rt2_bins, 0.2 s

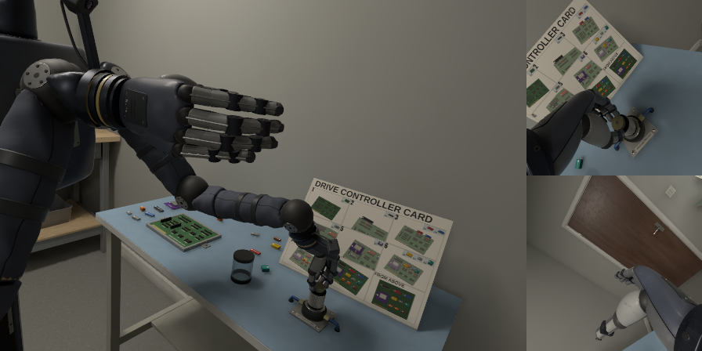R 523 -144 532, 80 60 2, 60 -80 -2, 96, tips 15 -12 123, 21 106 124, 4 106 125, -13 107 122, -28 104 102. L 669 219 92, 0 0 -100, -69 -72 0, 24, tips 15 -27 125, 21 -67 126, 4 -65 125, -13 -65 122, -28 -69 109. Camera 615 -510 567, -16 94 -29, 97 21 14

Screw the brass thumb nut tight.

0 128 128 128 128 128 128 0 128 128 128 128 128 128 128 128 128 128 128 128 128 128 128 128 128 128 128 128 128 234 129 127 127 128 132 127 128 130 127 128 133 128 128 131 128
